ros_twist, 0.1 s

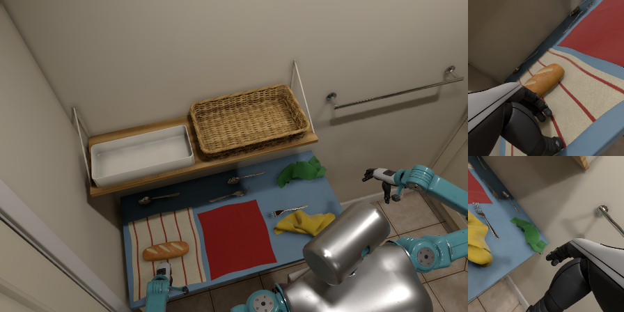R 380 -350 223, 0 0 -100, 98 18 0, 96, tips 15 -12 123, 21 106 124, 4 106 125. L 396 497 25, 0 0 -100, -100 10 0, 39, tips 15 -20 124, 21 -73 125, 4 -74 125. Base. Camera -135 370 1386, 59 -18 -79, -33 -94 -3

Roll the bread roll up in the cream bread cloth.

right_twist: {linear: {x: 0.000, y: 0.000, z: 0.000}, angular: {x: 0.00, y: 0.00, z: 0.00}}
right_gripper: {position: 0.096}
right_thumb: {thumb_x: 0.000, thumb_y: 0.000, thumb_z: 0.000}
right_index: {index_x: 0.000, index_y: 0.000, index_z: 0.000}
right_middle: {middle_x: 0.000, middle_y: 0.000, middle_z: 0.000}
left_twist: {linear: {x: -0.001, y: 0.001, z: -0.021}, angular: {x: 0.00, y: 0.00, z: 0.00}}
left_gripper: {position: 0.038}
left_thumb: {thumb_x: 0.000, thumb_y: 0.000, thumb_z: 0.000}
left_index: {index_x: 0.000, index_y: 0.000, index_z: 0.000}
left_middle: {middle_x: 0.000, middle_y: 0.000, middle_z: 0.000}
cmd_vel: {linear: {x: 0.000, y: 0.000}, angular: {z: 0.00}}
